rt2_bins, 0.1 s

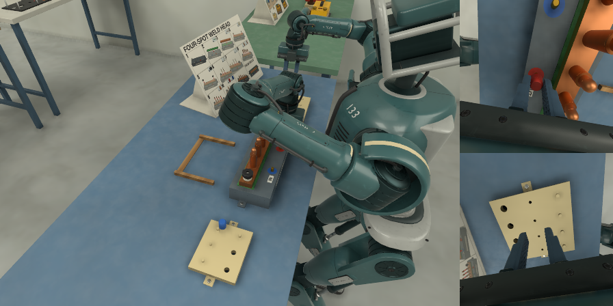R 347 -399 142, 0 0 -100, -100 0 0, 28. L 296 -55 91, 0 0 -100, 100 1 0, 20. Base. Camera 184 723 736, 26 -69 -68, -94 -35 -1

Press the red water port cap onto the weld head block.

0 128 128 128 128 128 128 190 128 128 124 128 128 128 254 128 128 128
